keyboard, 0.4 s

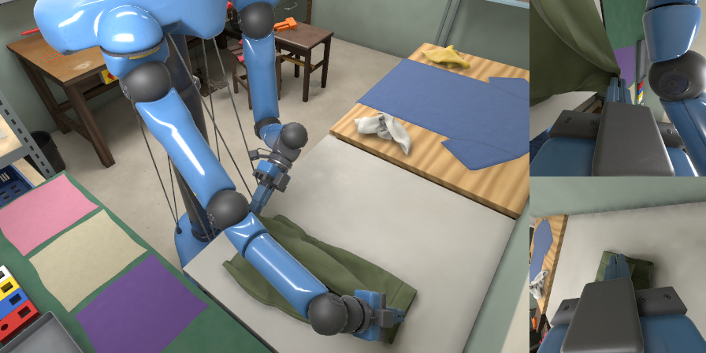R 276 795 316, 79 58 22, -13 50 -86, 3. L -49 721 576, -49 53 -69, -55 -81 -23, 3. Base. Camera 1047, -2 72 69, 100 3 0

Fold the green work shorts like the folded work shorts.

R> a6 f18 s9 x3 L> a22 f30 s24 i1 q2 x3
